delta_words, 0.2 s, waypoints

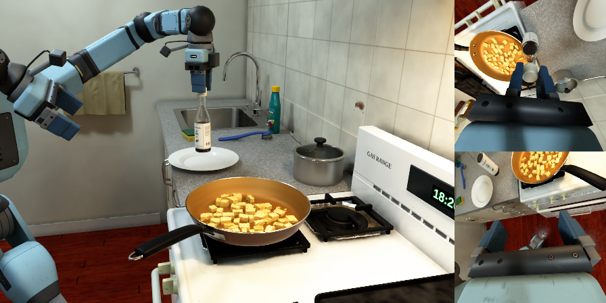R -320 194 778, 67 65 37, 25 27 -93, 94. L -70 178 1073, 0 100 0, 35 0 94, 26. Camera 527, 0 32 95, 100 0 0

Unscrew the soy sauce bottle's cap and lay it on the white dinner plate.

R right 31 down 43 away 22 tipaway 4 ccw 21 tipright 27 L left 83 up 52 near 111 cw 21 close 26
